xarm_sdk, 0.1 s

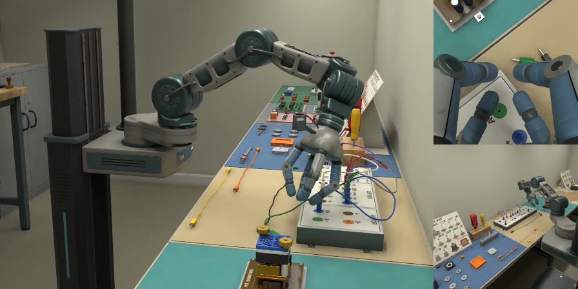R 556 -349 112, -29 -39 -88, -18 92 -35, 33, tips 0 -26 157, 25 0 158, 0 26 158, -25 0 158. Base. Camera 618 -1551 525, -21 95 -24, 98 22 1
arm.set_servo_cartesian([556.5, -349.2, 111.6, -158.4, -19.7, -176.4])
arm.set_gripper_position(173)
arm.move_thumb(0.0, -25.8, 157.2)
arm.move_index(25.1, 0.0, 157.6)
arm.move_middle(0.0, 25.9, 157.6)
arm.move_ring(-25.3, 0.0, 157.6)
base.move(0.0, 0.0, 0.0)

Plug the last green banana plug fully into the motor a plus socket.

arm.set_servo_cartesian([556.4, -349.2, 111.2, -158.3, -19.8, -176.5])
arm.move_thumb(0.0, -25.4, 157.1)
arm.move_index(25.0, 0.0, 157.6)
arm.move_middle(0.0, 26.3, 157.8)
base.move(0.1, 0.0, 0.0)
